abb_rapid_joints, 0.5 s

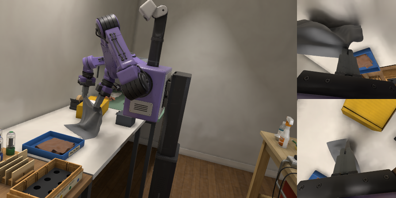R joints 107 42 74 112 -55 -101 -36, 468 -141 192, 9 -8 -99, -69 -72 0, 2. L joints 145 -6 59 120 -42 -64 163, 331 -20 182, 26 17 -95, -71 70 -6, 2. Torso joints 766. Base. Camera -146 1205 554, 15 -96 -22, -97 -19 17
T_ROB_R: MoveAbsJ [107.4,42.0,74.0,112.2,-54.8,-101.1,-36.4], vmax, fine, tool0;
T_ROB_R: g_MoveTo 1.9;
T_ROB_L: MoveAbsJ [145.5,-6.3,59.3,119.8,-41.8,-64.0,162.7], vmax, fine, tool0;
T_ROB_L: g_MoveTo 2.4;
Set_torso [765.5];
Set_base [0.0,0.0,0.0];

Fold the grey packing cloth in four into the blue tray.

T_ROB_R: MoveAbsJ [104.7,50.8,70.4,121.7,-63.1,-97.3,-36.4], vmax, fine, tool0;
T_ROB_R: g_MoveTo 3.0;
T_ROB_L: MoveAbsJ [141.6,-13.8,60.6,117.8,-45.1,-57.9,167.7], vmax, fine, tool0;
T_ROB_L: g_MoveTo 2.7;
Set_torso [764.5];
